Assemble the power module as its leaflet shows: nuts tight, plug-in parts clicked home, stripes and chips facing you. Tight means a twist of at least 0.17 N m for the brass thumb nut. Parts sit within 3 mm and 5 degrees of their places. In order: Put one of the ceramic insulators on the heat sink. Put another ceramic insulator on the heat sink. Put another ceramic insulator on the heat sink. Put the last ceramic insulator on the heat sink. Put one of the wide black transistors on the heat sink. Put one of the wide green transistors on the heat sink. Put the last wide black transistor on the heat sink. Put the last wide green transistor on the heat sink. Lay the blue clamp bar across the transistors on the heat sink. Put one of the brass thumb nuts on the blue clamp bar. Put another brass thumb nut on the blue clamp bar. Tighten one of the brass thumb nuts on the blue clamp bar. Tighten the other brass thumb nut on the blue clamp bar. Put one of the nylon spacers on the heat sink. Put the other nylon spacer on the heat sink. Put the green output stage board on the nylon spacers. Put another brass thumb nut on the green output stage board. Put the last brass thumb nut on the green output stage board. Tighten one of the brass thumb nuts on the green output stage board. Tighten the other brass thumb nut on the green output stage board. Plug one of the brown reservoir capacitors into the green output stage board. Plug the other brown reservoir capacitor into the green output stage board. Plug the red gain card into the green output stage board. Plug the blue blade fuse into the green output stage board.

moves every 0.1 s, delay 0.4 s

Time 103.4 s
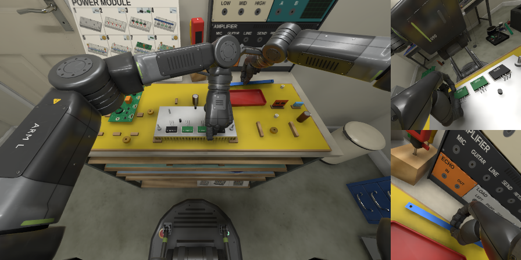C558 R556592374500600500500500600002t516539623i523555624m506556624r490541557l479540552e605531288 L512592309493600500496500600009t518469606i519437607m507455563r490457556l478458551e447544305 E500545

R499491499
R498487497
R497486492
R496489487e503491495
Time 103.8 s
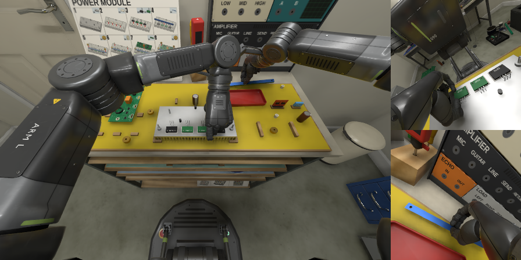C558 R556592374500600500500500600002t515539623i523554624m506556624r490542556l478542551e605531288 L512592309493600500496500600009t518469606i519437607m507455563r490457556l478458551e447544305 E500545

R495494483
R495498481
R496499481
R495499481
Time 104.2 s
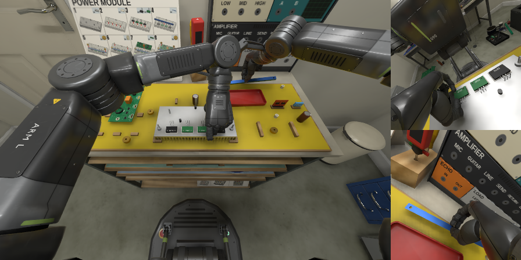C558 R555587372500600500500500600001t515539623i523554624m506556624r490543556l478542550e605529287 L512592309493600500496500600009t518469606i519437607m507455563r490457556l478458551e447544305 E500545

R495498481
R495499481
R495498481
R495501482
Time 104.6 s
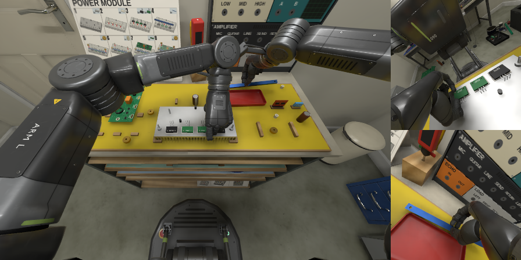C558 R554587365500600500500500600001t515539623i523554624m506556624r490543556l478542550e608527284 L512592309493600500496500600009t518469606i519437607m507455563r490457556l478458551e447545306 E500545

R496504486
R497507491e501499499
R498506495
R499502498
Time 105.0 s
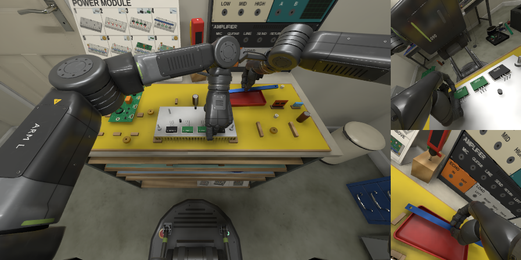C558 R552587357500600500500500600001t515539623i523554624m506556624r490543556l478542550e611527281 L512592309493600500496500600009t518469606i519437607m507455563r490457556l478458551e447545306 E500545

R499500499
hold
hold
Rt501509497i499498499m500497498r499500501l500500501
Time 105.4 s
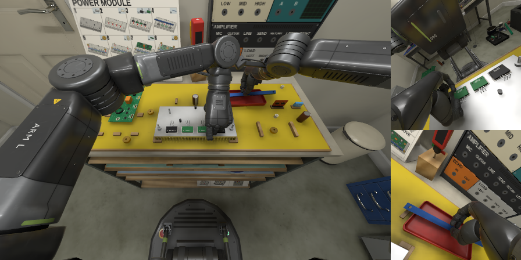C558 R551590354500600500500500600001t515539623i523554624m506556624r490543556l478542550e612527280 L512592309493600500496500600009t518469606i519437607m507455563r490457556l478458551e447545306 E500545

R499500499t501501499i500504500m500502499r500498503
Rt500492501i501510501m501508501r500497506l501498505
Rt500488502i501511502m500510502r500498508l501497508
Rt500486502i501509501
Rr500500504 Lt500496499i500507497
Rt500498500i500501500m500501500
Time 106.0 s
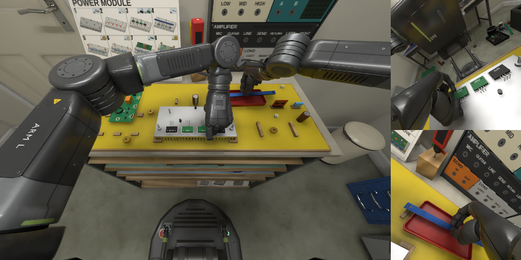C558 R551590354500600500500500600003t515539622i523557624m506558624r490542558l478542551e612527280 L512592309493600500496500600009t518469606i519437607m507455563r490457556l478458551e447545306 E500545

hold
hold
hold
hold
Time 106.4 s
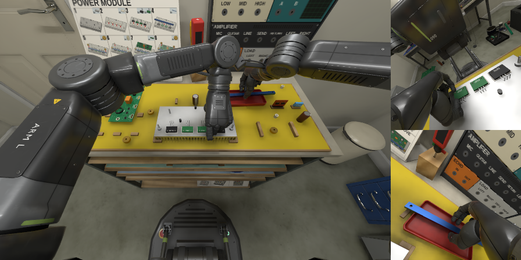C558 R551590354500600500500500600026t515526624i524567625m506567626r490540565l479539559e612527280 L512592309493600500496500600009t518470606i518437607m507455563r490457556l478458551e447545306 E500545

hold
R500499499501498500500
R500500499501495500500
R500501498500494499500
R499502498500495499500
R499502499500496500500
R499502499
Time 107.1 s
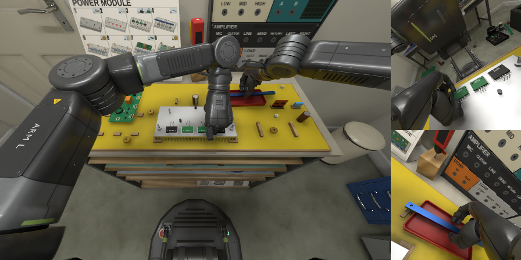C558 R551590354500600501498499600025t515527624i524567625m506567626r490540566l479539559e613527280 L512592309493600500496500600009t518470607i518437607m507455563r490457556l478458551e448545306 E500545

hold
hold
hold
Rt500505500i500495500m500495500 Lt500498499i501503499
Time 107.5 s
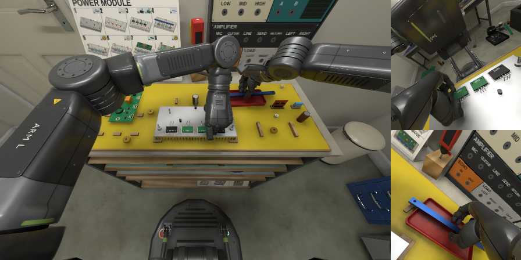C558 R551592354500600500491500600025t515527624i524567625m506567626r490540566l479539559e614528279 L512592309493600500496500600009t518470607i518437607m507455563r490457556l478458551e447545306 E500545

Lt501500500i500501500
R499499499t500505500i500495500m500494500 Lt500501500i500499500
Rt500504500i500495500m500494500 Lt500502500i500498500
Rt500504500i500495500m500494500 Lt499503501i499497500
Rt500504500i500494500m500497500 Lt499504501i499497500
Rt500502499i500499499m500498499 Lt499504501i499497500
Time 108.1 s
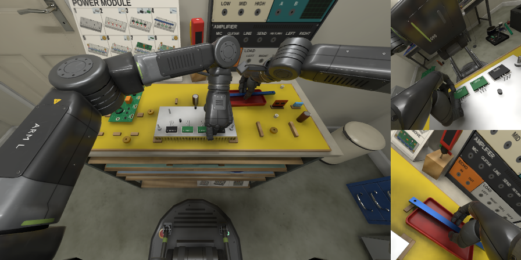C558 R551592354500600500491500600020t515529624i524564625m506564626r490540566l479539559e614528279 L512592309493600500496500600009t518470607i518437607m507455563r490457556l478458551e447545306 E500545

R500500499t501508497i499497498m500496497r500500499l500501499 Lt499504500
Rt501514495i498495497m500494496r500500497l501500497
Rt501515495i498494498m500493497 Lt500500499
Rr500500497l501500497 Lt500499500
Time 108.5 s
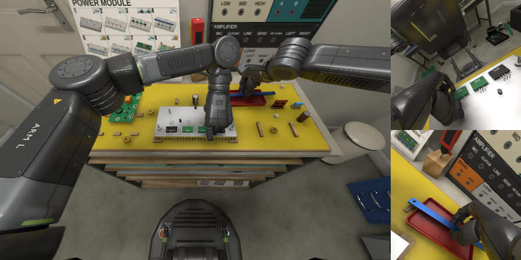C558 R551592354500600500491500600011t515532625i524559626m506559626r490540566l479539559e614528279 L512592309493600500496500600012t518471606i517435607m507455563r490457556l478458551e447545306 E500545

Rr500500497
Ri499493498l500500498 L499498499
Rr500500497l500500498
L499495499
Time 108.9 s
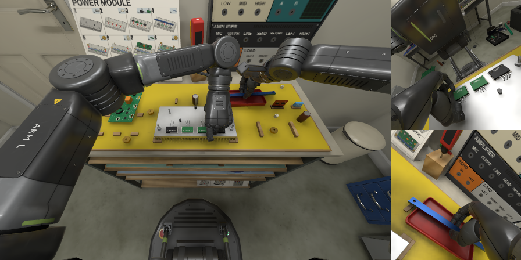C558 R551592354500600500491500600009t515534624i523558625m506558625r490540563l479539557e614528279 L512592309493600499496500600017t517475606i517432607m507455563r490457556l478458551e447545306 E500545

Ri499494498r500501497l500501498 L499490499
L498481499m500501502r500501501l500501501e500489499
L496470499500499499500m500501505r500501502l500500503e498483499
R499498499r499501499l500501499 L487463498500496499500m500500506r500502506l500501504e486480498
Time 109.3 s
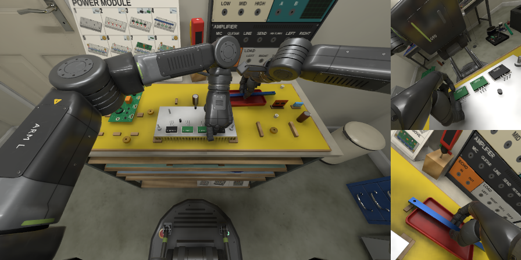C558 R551592354500600500491500600009t515534624i523558625m507558625r490540560l479539554e614528279 L512592309493600499496500600016t517475607i517432607m507455563r490457556l478458551e447545306 E500545

R499496499 L474462497500492500500m500500506r500501504l501503504
R498494499 L462469496501489499500m500500506r500503504l501502505
R498492499r500501499l500501499 L453481495501486499500m500501505r500502503e444493491
R499490499 L447491495501484499500r500501503e438497486
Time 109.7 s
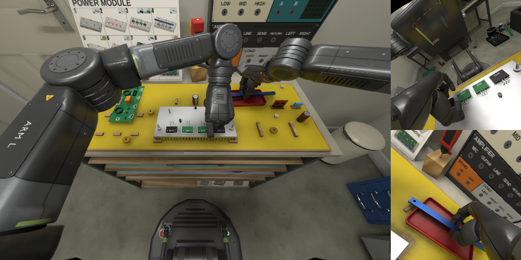C558 R551592354500600500491500600009t515534624i523558625m507558625r490541558l479540552e614528279 L511584309493600499496500600015t517474607i517432607m507456565r490458557l478459552e447540305 E500545

R500487499 L446496495500483499500l500500502e437502481
R500486499 L447498495500484498500r500500502e441505477
R499488499 L447499494500484499500r500499502e444506473
R499491499 L447499494501484499500e446506468
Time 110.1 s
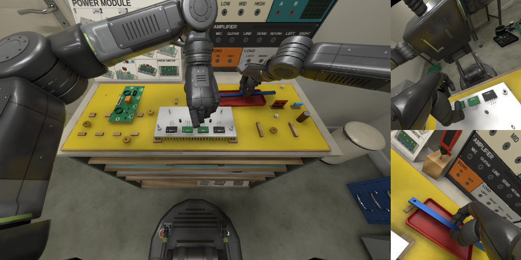C558 R551591354500600500491500600009t515534624i523558625m507558625r490542557l478541551e614528279 L497572308495600500481499598015t517474607i517432607m507456573r490461563l478461558e429534303 E500545

L446500495501484499500e450507465
L447503496500484499500e454508462
L449509495500484499500e459509460
L456518496500486499500
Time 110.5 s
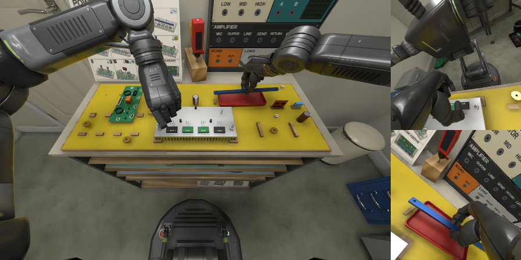C558 R551586354500600500491500600009t515534624i523558625m507558625r490542556l478542551e614526278 L475571306497600500458499591015t517474607i517432607m507456574r490461565l478461560e404536293 E500545

L466530496500490499500
L479535497500494500500
L491530499500497500500
L499518500
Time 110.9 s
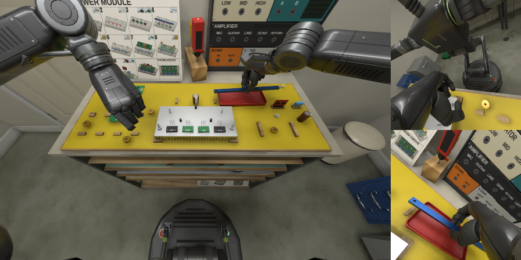C558 R551585354500600500491500600009t515534624i523558625m507558625r490542556l478542551e614526278 L453573304499600500438499578015t517474607i517432607m506456574r490460566l478461560e384539277 E500545

L501507499
hold
hold
L500499499
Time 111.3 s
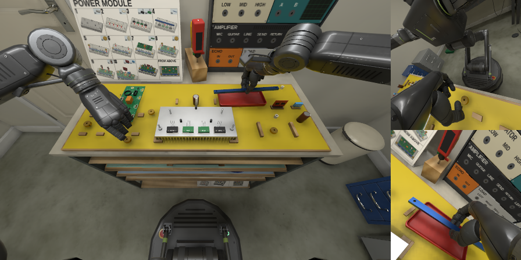C558 R552585354500600500491500600009t515534624i523558625m507558625r490542556l478542551e614526279 L443587303500600500430500571015t517474607i517432607m506456574r490460566l478461560e377545268 E500545

hold
hold
R501499499 L501499499
hold
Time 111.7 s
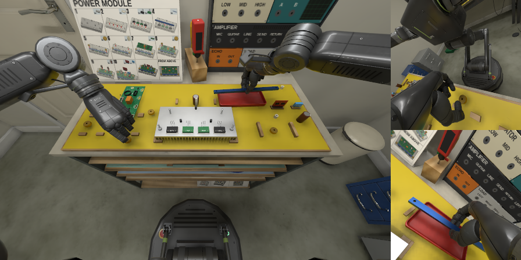C558 R551585354500600500491500600009t515534624i523558625m507558625r490542556l478542551e614526279 L443589303500600500430500571015t517474607i517432607m506456574r490460566l478461560e377546268 E500545

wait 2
Lt500501501i500498502m500500501
Lt500506509i500491511m499499512
Lt500519516i500477517m498486535
Lt499530515i504469513m499463546
Lt498530507i505476505m501443536
Lt499519501i506489501m502453517
Lt499508499i504495499m501472502
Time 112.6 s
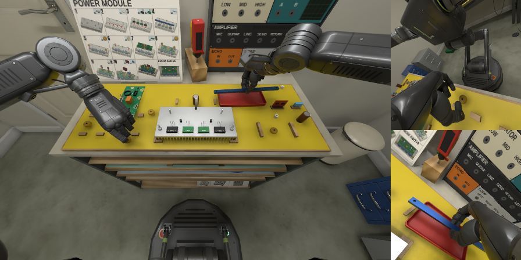C558 R552586354500600500491500600009t515534624i523558625m507558625r490542556l478542551e614526278 L443589303500600500430500571018t517476609i517429612m506457577r490460566l478461560e377546268 E500545

Lt499503499i502497499m500489499
hold
hold
hold
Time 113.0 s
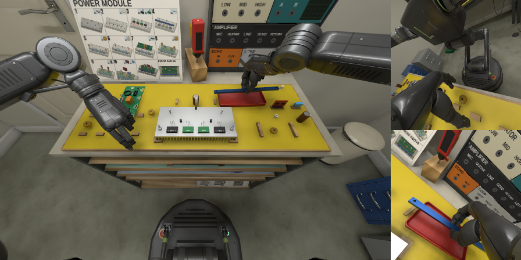C558 R552586354500600500491500600009t515534624i523558625m507558625r490542556l478542551e614526278 L443589303500600500430500571094t516509624i522397625m506404626r490460566l478461560e377546268 E500545

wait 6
R496489496t501513496i500494498m499492496r500501499 Lt500494502i500499500m500503501
R490481490 Lt500487502i500505500m500508501
R478479480501501500500 Lt500483501i500509500m500512500
R467484470501502500500 Li500510499m500511499
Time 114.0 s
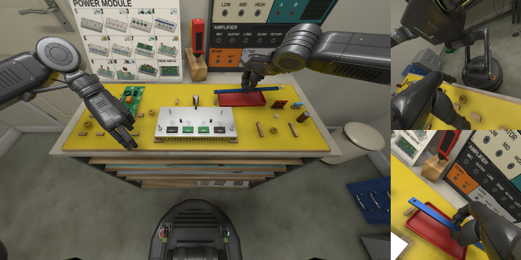C558 R552586354500600500491500600009t515534624i523558625m507558625r490542556l478542551e614526278 L443589303500600500430500571096t515512623i523398626m506393625r490460566l478461560e377546268 E500545

R461488465500502500500e482482508 Lt500491499i500509499m500511499
R459491464500502500500 Lt500489500i500511500m500512500
R459493464500502500500 Lt500486500i501513500m500512500
R460494464501502500500 Lt500487500i501512500m500512500
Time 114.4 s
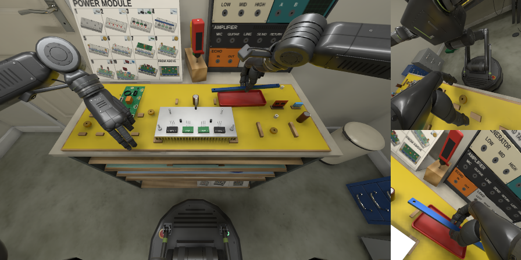C558 R547580350500600501491499600009t515534624i524558625m506558625r490543556l478542551e613523278 L443589303500600500430500571083t515500625i523404626m506401626r490460566l478461560e377546268 E500545

R460495464501502500500e467481513 Li500511500m500512500
R460495464500502500500 Lt500498500i500505500m500505500
R460495464500502500500 Lt500499500i500504500m500504500
R460498464500502500500 Lm500501500
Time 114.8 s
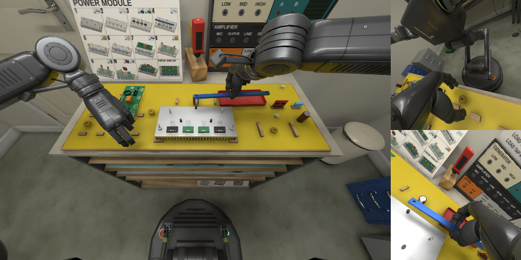C558 R530576335500600502494498600009t515534624i524558625m506558625r490543556l478542551e606516282 L443589303500600500430500571054t515486624i523418625m506416625r490460566l478461560e377546268 E500545

R466506469500502500500 Lt500494499i499504499m500503499r500500498l501500498
R475513476 Lt500501500i500501500m501500500r499500500l501500500
R487515487e478501507 Lt500495500i500503500m500502500r500500499l500500499
R496512495500500500500 Lt500502501i500499501m500501501r500500501l500500501
